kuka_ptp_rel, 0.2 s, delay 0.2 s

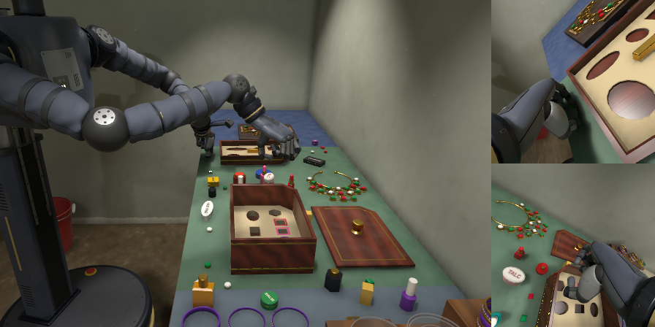R joints 67 2 -58 60 25 -75 48, 710 12 934, 5 1 -100, 100 0 5, 16, tips 17 25 106, 17 68 108, 6 44 74, -10 40 66, -21 39 60. L joints 39 56 -68 110 37 -115 148, 402 376 778, -1 5 -100, 17 -98 -5, 2, tips 18 -33 106, 18 -58 108, 6 -43 71, -10 -40 63, -21 -39 57. Torso joints 684. Base. Camera 803 -834 1290, -19 90 -39, 98 22 2

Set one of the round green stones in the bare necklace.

R: PTP_REL {A1 0.04, A2 -0.20, A3 -0.08, A4 -0.22, A5 -0.09, A6 0.03, A7 0.05}
R: GRIP(15.7)
L: PTP_REL {A1 4.48, A2 5.54, A3 -1.13, A4 -0.35, A5 2.04, A6 3.35, A7 -6.09}
L: GRIP(0.0)
L: SET_middle({middle_x 0.0, middle_y -0.1, middle_z -1.9})
L: SET_ring({ring_x 0.1, ring_y 0.0, ring_z -1.3})
L: SET_little({little_x -0.5, little_y 0.2, little_z -1.4})
